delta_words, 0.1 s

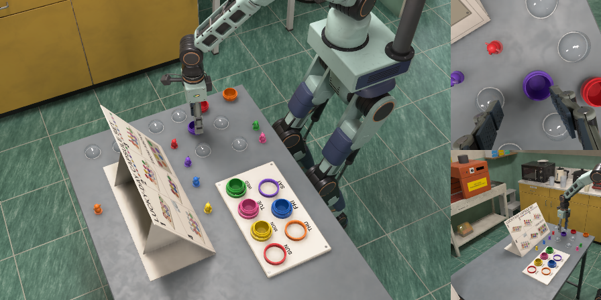R -93 1279 1148, 1 100 0, -20 1 98, 67. Base. Camera 2160, 0 78 62, 100 0 0

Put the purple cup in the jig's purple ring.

R left 9 away 17 cw 1 B500500500
